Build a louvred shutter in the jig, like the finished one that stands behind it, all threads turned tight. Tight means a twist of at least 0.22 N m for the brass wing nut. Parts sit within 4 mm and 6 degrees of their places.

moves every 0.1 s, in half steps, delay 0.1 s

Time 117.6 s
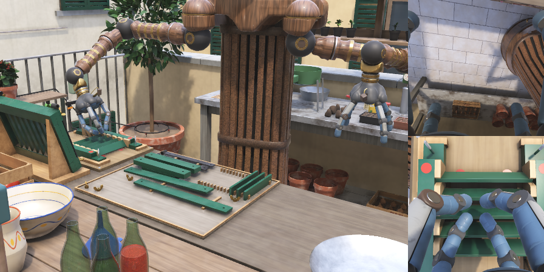C518 R380655749546582466411539475025t500478679i522499679m500522679r478500679e398547850 L647620645500600500405500469196t500610679i610500679m500390679r390500679e713568723

R614492432505500509500e476448447
R614492432505500507500e472446431
R614492432507500507500
R614494432507500509500
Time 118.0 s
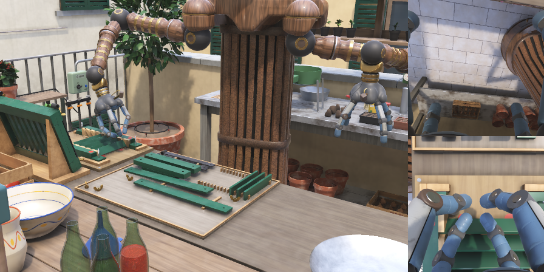C518 R404654734539587471409534477026t500477679i522499679m500523679r478500679e392535839 L647620645501600500405501469196t500610679i610500679m500390679r390500679e713569723

R612492432505500509500
R608494437505500509500e475462374
R605496439505500509500e476500386
R604496437505500507500e477534392
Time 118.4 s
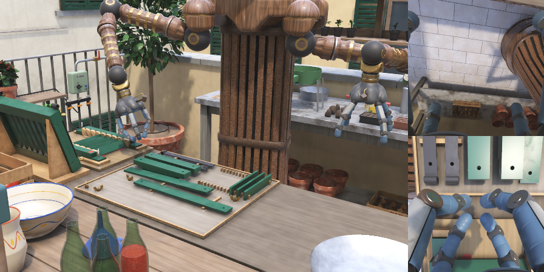C518 R432653717532592476406527479026t500477679i522499679m500523679r477500679e386523812 L648620645501600500405501469196t500610679i610500679m500390679r390500679e713569723

R608498435507500507500e481536375
R610498434507500509500e493528349
R610498432506500511500e504528342
R610498432505500509500e517530342
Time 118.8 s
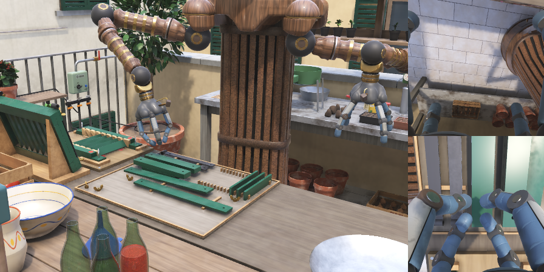C518 R455653702526595482404522480026t500477679i522499679m500523679r477500679e382529783 L647620645500600500405501469196t500610679i610500679m500390679r390500679e713569723

R608500437507502509500e532534340
R605500439507502509500e549532342
R605500439505500507500e560526350
R604502437505500507500e573520355
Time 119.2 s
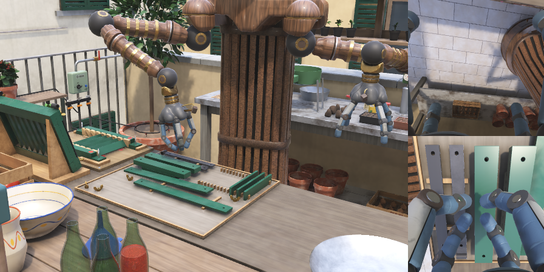C518 R479653687518598487403516482026t500477679i522499679m500523679r477500679e389536747 L648620645500600500405500469196t500610679i610500679m500390679r390500679e713569723

R604502437505500509500e584520361
R604502437505500509500e597516369
R608502435505500509500e606518378
R610502434505500509500e612520390
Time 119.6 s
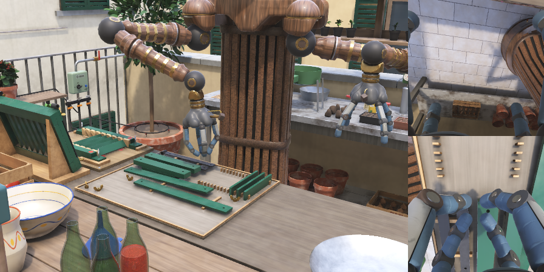C518 R502654673511599492402510483026t500477679i522499679m500523679r477500679e408540716 L648620645500600500405501469196t500610679i610500679m500390679r390500679e713569724

R610504434505500509500e620520401
R606504437505500507500e621522415
R601504440505500507500e615524430
R580508453503500506500e598520448
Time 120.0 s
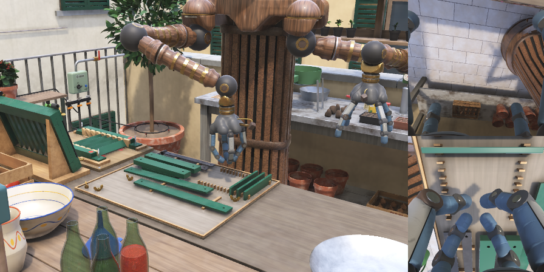C518 R527655658504600498402503483026t500477679i522499679m500523679r477500679e434544694 L648620645500600500405500469196t500610679i610500679m500390679r390500679e713569724

R550516471501500504500
R520516487
R504506497
hold
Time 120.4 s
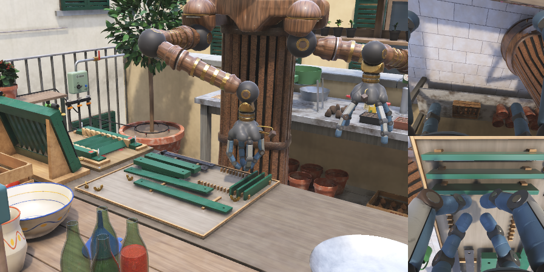C518 R540658650500600501401500483026t500477679i522499679m500523679r477500679e450548686 L648620645500600500405500469196t500610679i610500679m500390679r390500679e713569724

hold
hold
R506512499
R514524496
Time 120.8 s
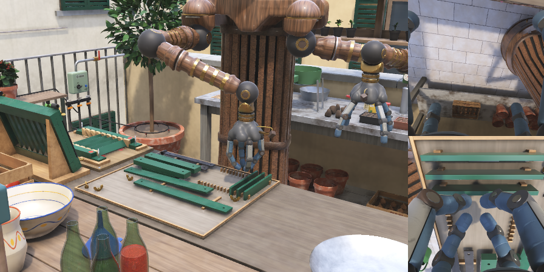C518 R540658650500600500401500483026t500477679i522499679m500523679r477500679e450548686 L648620645500600500405500469196t500610679i610500679m500390679r390500679e713569724

R510532497
R502532500
R498528502e510516497
R499524504
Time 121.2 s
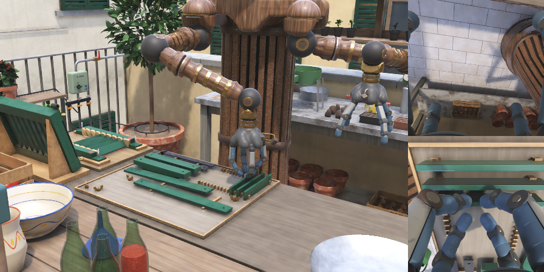C518 R542665649500600500401500483026t500477679i522499679m500523679r477500679e452553685 L648620645500600500405500469196t500610679i610500679m500390679r390500679e713569724

R499518504
R498512502
R498504502
Ri502500501
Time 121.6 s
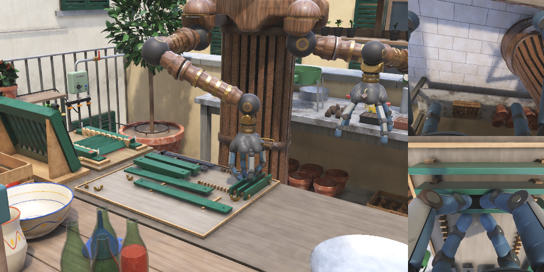C518 R542669649500600500401500483026t500477679i521500678m500523679r477500679e453556685 L648620645500600500405500469196t500610679i610500679m500390679r390500679e713569724

hold
hold
Rt500504500i497500501m500495500r505500500
Ri496500501
Rt500505500i496500500m500495500
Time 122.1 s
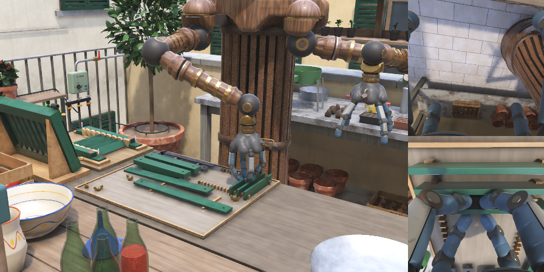C518 R542670649500600500401500483025t500478679i521500679m500522679r478500679e453556685 L648620645500600500405500469196t500610679i610500679m500390679r390500679e713569724

Rt500505500i494500500m500494500r505500500
Rt500501500i497500499m500498499r502500499
Rt500503498i493500496m500493496r507499496
Rt500506495i488501492m501489492r511499493
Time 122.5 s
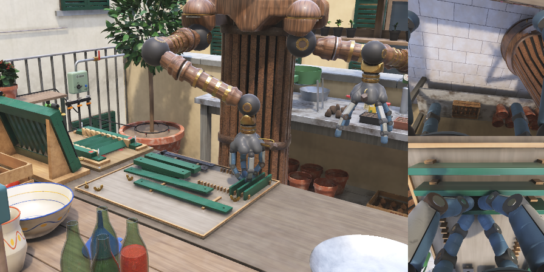C518 R542670649500600500401500483016t500482679i518500680m500518680r482501680e453556685 L648620645500600500405500469196t500610679i610500679m500390679r390500679e713569724

Rt500508495i487501492m501487492r513499493
R498488502m502489494r511498494
R498468502i490503495m503491495
R479450511i490504495r509496495e477468509 Le499500496
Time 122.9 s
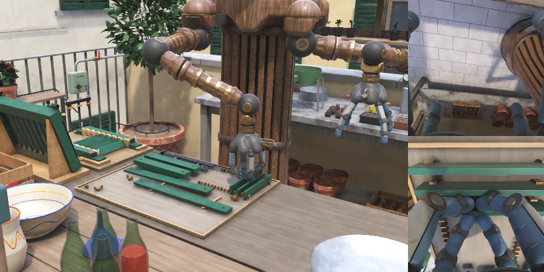C518 R542669649500600500401500483012t500483678i515498677m498515677r485502677e453555685 L648620645500600500405500469196t500610679i610500679m500390679r390500679e713569724

R445440524497500496500e437456527
R412448538497500492500e400460548
R386468548497500490500e382468567
R374484554495498491500t500507496i490505495m504491495r509495495e376478582
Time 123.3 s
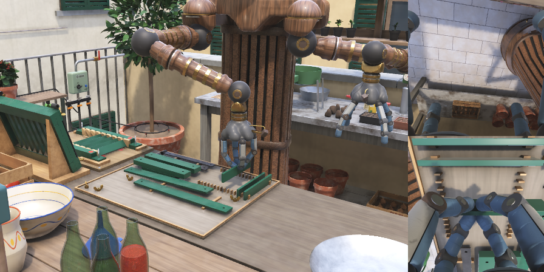C518 R531658653503600498401503483012t500483678i515498678m498515677r485502677e439546691 L648620645500600500405500469196t500610679i610500679m500390679r390500679e713568724

R372488554495498491500e376484596
R374486554495500491500e384484607
R374486554497500490500e391482618
R374486554497500490500i490506495m505491496r509494495e404480624
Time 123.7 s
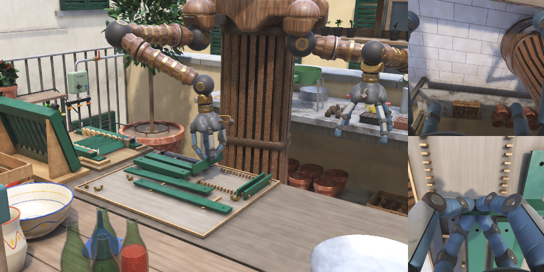C518 R503654664511599493402509482012t500483677i515498678m498515677r485502677e411541713 L648620645500600500405500469196t500610679i610500679m500390679r390500679e713569724

R374488556495500491500e415482633
R375490558495500491500e423484644
R375488560495500491500i490506494m506491495r509493495e438486648
R377488561495500491500e452486648
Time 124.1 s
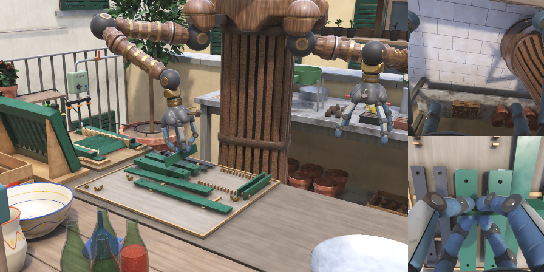C518 R476652676518598489403516481012t500483677i515498678m498515678r485502677e391537744 L648620645500600500405500469196t500610679i610500679m500390679r390500679e713569724

R380492563495500491500e463490653
R380494565495500491500i490507494r509492495e476498649
R380494569495500491500e487504651
R383494571495500491500e496510648
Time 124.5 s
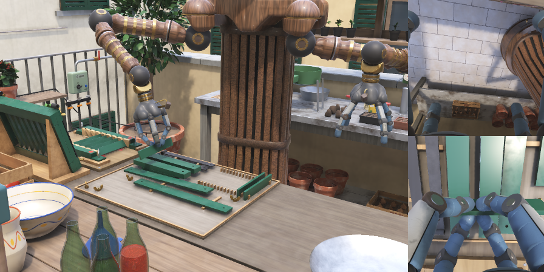C518 R449650690525595484405522480012t500483677i515498678m499515678r485501677e382534779 L648620645500600500405500469196t500610679i610500679m500390679r390500679e713569724

R383496575495500491500e507518638
R385496576495500491500
R390498578495500491500t499508496i490508494m507491495r509492495
R390500580495500493500e526532603
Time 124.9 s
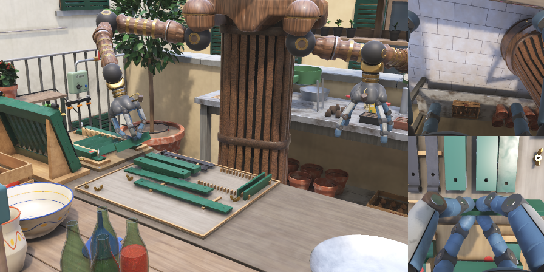C518 R426648704532593480406528479012t500483677i515498678m499515677r485501677e383538813 L648620645500600500405500469196t500610679i610500679m500390679r390500679e713569724

R392502584495500493500e529530591
R395502585495498491500e530534583
R397502587495498491500e527534567
R397506589497500490500e526534557
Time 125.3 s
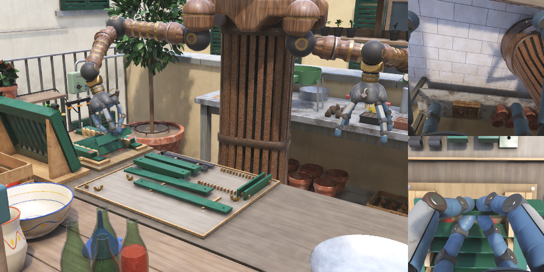C518 R399648724540589476409534477012t500483678i515499678m499515678r485501677e390546836 L648620645500600500405500469196t500610679i610500679m500390679r390500679e713569723

R399504591497500492500e522534545
R399506591495500493500e516528530
R399504591495498491500t499508496m508491495e510526517
R401506590497498490500e505530505
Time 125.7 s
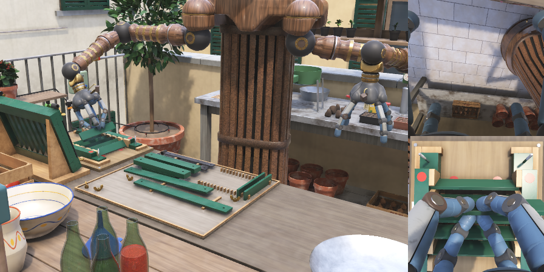C518 R376649744546584472412540476012t500483678i515499678m499515678r485501677e395553847 L647620645500600500405500469196t500610679i610500679m500390679r390500679e713568723

R399506589497500492500e497528492
R403510586497500492500e491530481
R412516579497498492500e485532468
R435524557499498494500e485532464
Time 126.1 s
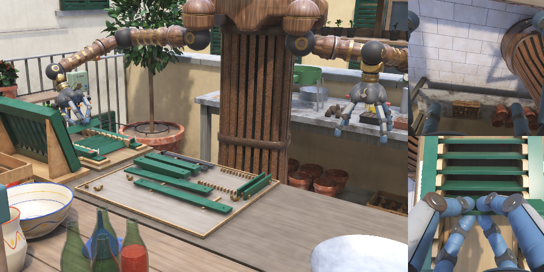C518 R354651764552579468415546474012t500483678i515499678m499515678r485501677e396561847 L647620645500600500405500469196t500610679i610500679m500390679r390500679e713568723

R466532531e488526471
R487528510502500502500e494516483
R498512500
hold
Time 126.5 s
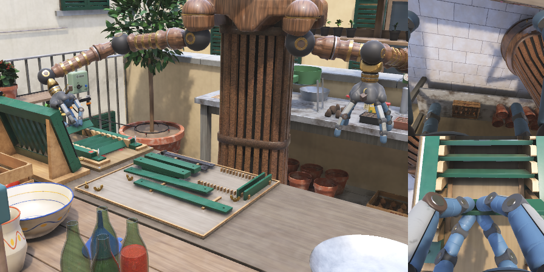C518 R345657773555577467417548473012t500483678i515499678m499515678r485501677e393567841 L647620645500600500405501469196t500610679i610500679m500390679r390500679e713568723

R504498499
hold
Rt499508495
R502498500
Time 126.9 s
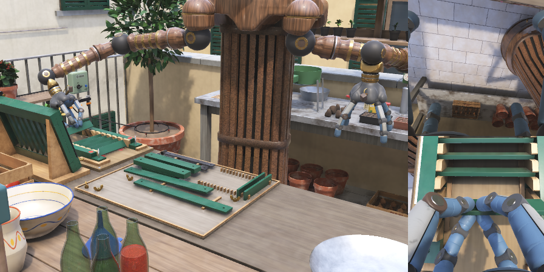C518 R345657773555577467416548473012t500483678i515499678m499515678r485501677e393567841 L647620645500600500405500469196t500610679i610500679m500390679r390500679e713568723

R504498499
R504496499
hold
hold
hold
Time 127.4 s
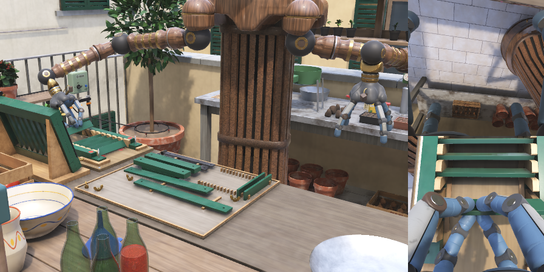C518 R345657772554577468416548473012t500483677i515499678m499515678r485501677e393567841 L647620645500600500405500469196t500610679i610500679m500390679r390500679e713568723

R506500499498498502500
R510504499
R512508498
R512508496
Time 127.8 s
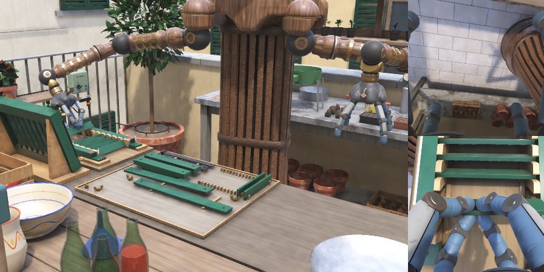C518 R346658772554578468416547472012t500483677i515499678m499515678r485501677e394567842 L647620645500600500405500469196t500610679i610500679m500390679r390500679e713568723

R505506495
R501504494498500502500
R505506495496504503500
R510508499495506505500
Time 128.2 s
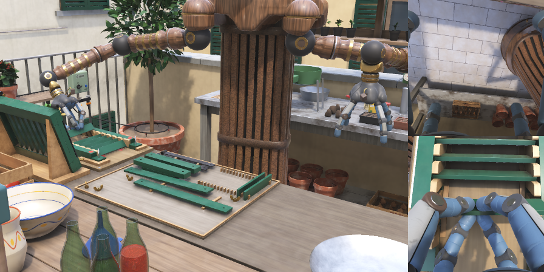C518 R347660771554578467416546472012t500483677i515499678m499515678r485501677e394568842 L647620645500600500405500469196t500610679i610500679m500390679r390500679e713568723

R514512496t499508495
R519516493496502503500
R521524491498502500500e505510507
R519524489t499508495
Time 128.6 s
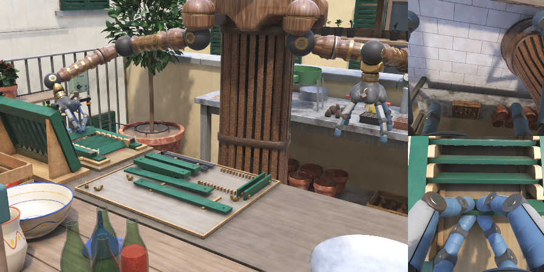C518 R350664769551578463414543473012t500483677i515499678m499515678r485501677e397571846 L647620645500600500405500469196t500610679i610500679m500390679r390500679e713568723

R519520489t499508495
R515518494t499508495
R510510497t499508495
R506504499t499508496
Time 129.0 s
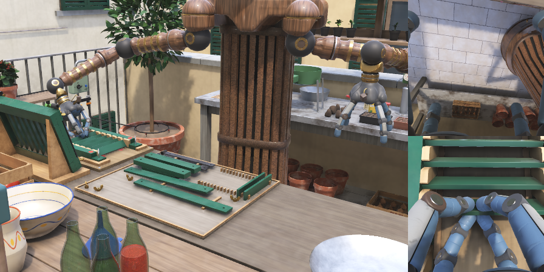C518 R353668767551578463414544473012t500483677i515499678m499515678r485501677e397573846 L647620645500600500405500469196t500610679i610500679m500390679r390500679e713568723

R504502499t499508496m508490494
Rt499508496i490508494
Rt499508495
Rt499508495
Rt499506497i492504496m504493496r507496497
R500496502t500502499i497502499m502498499r502498499
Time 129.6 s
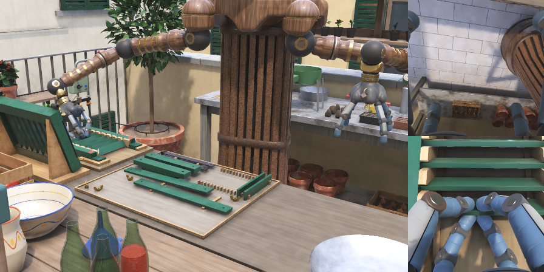C518 R354669766551578463414544473012t500483677i515499678m499515677r485501677e397574846 L647620645500600500405500469196t500610679i610500679m500390679r390500679e713569723

Rt500499500i501500500m500501500r499500500
R500496502t500499500i501500500r499500500
R501496504t500498500i502501500m501502500r498499500
R501494504t500498500i503501500m501502500r498499500
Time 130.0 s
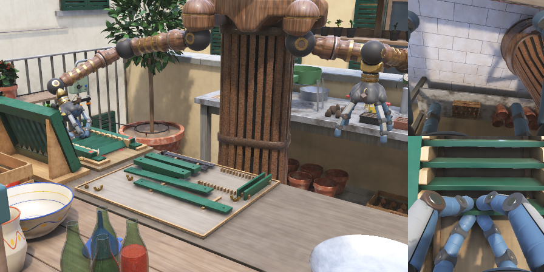C518 R353669767551578463414544473016t500481678i516498678m498517678r483502678e397573846 L647620645500600500405500469196t500610679i610500679m500390679r390500679e713569723

R499492504m501502500
R495488505t500499500m501502500r498499500
R493482507
R495472507i503501500m501503500r497499500
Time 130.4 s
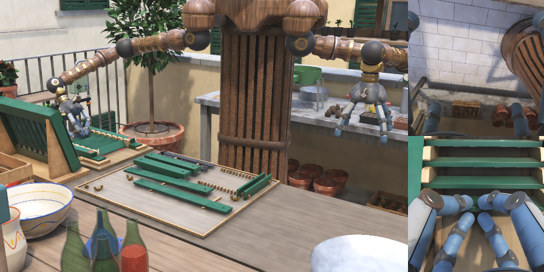C518 R352667767551578463414544473020t500480678i519499678m499519678r481501678e397573847 L647620645500600500405500469196t500610679i610500679m500390679r390500679e713569723

R502460502t500499501m501503501r497499501e499474506
R530450484503500504500t500498501i503501501e507452523
R562448463503500506500r498500501e506422525
R592464447505500507500e502402514 Le500500498
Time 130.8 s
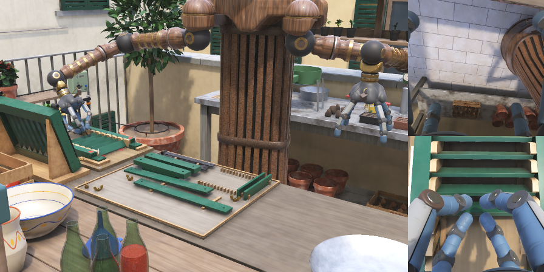C518 R356658765549579464413542474024t500478678i522500678m500522678r479500678e398566849 L647620645501600500405501469196t500610679i610500679m500390679r390500679e713568723

R608482435505500507500m500501500e501412504 Le500498500
R616492431505500507500e500436498
R614492432505500507500e497450490
R614492432505500507500e491456481
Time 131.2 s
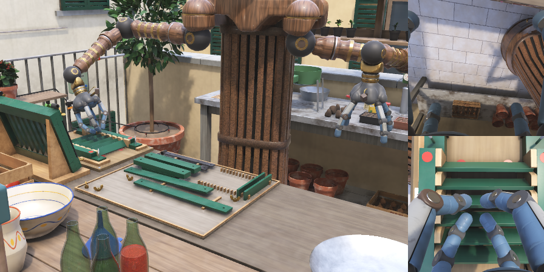C518 R376655753545583467411538476025t500478679i522500679m500522679r478500679e398548851 L647620645500600500405500469196t500610679i610500679m500390679r390500679e713568723

R613492430505500509500e483454464
R615494430505500509500e476450447
R616494431505500507500e472448429
R613492430505500507500e469446409
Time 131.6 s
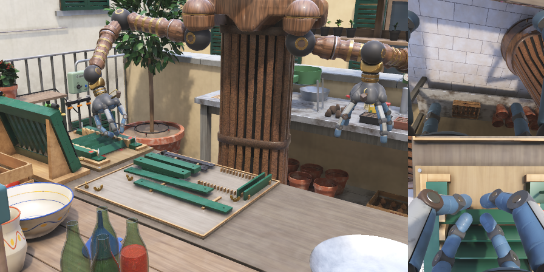C518 R404654735538588472408532478025t500478679i522500679m500523679r478500679e394536843 L647620645500600500405500469196t500610679i610500679m500390679r390500679e713568723

R611492430505500507500e469444389
R610494432505500507500
R610494436505500507500e475466376
R608496437505498507500e474518399
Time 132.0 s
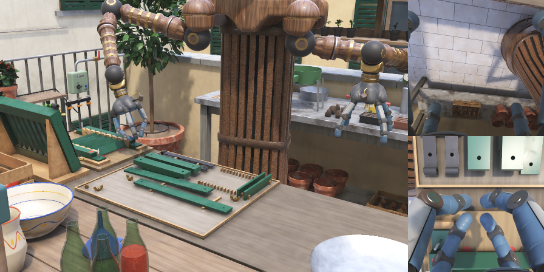C518 R428653720532592477406528479025t500478679i522500679m500523679r478500679e387523819 L647620645501600500405501469196t500610679i610500679m500390679r390500679e713568723

R606496437505500509500e474544401
R608498435505502509500e481538375
R610498432505500507500e492528352
R610498432505500507500e503530346
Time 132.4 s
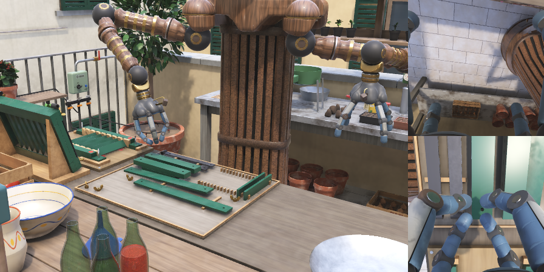C518 R449652707526595481405523480025t500478679i522500679m500523679r478500679e382528793 L648620645500600500405500469196t500610679i610500679m500390679r390500679e713568723

R608498435505502509500e515530345
R606500435505502509500e529532343
R606500437505500507500e543528345
R604500437505500507500e558524349
